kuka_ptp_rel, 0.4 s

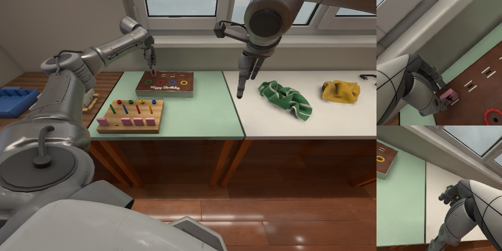R joints 106 37 -68 98 -105 93 -98, 559 54 247, 0 0 -100, 100 0 0, 104, tips 9 -10 133, 25 112 135, 7 113 135, -11 113 131. L joints 63 69 -52 66 67 -62 31, 781 596 116, 1 0 -100, -95 -31 -1, 23, tips 15 -31 134, 26 -71 135, 7 -71 135, -11 -44 69. Torso joints 568. Base. Camera 127 37 485, 60 29 -74, 43 -90 0

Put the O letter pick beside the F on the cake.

L: PTP_REL {A1 -2.67, A2 5.68, A3 4.53, A4 6.65, A5 11.19, A6 0.22, A7 -17.07}
L: GRIP(23.8)
L: SET_ring({ring_x 0.0, ring_y 1.5, ring_z 1.7})
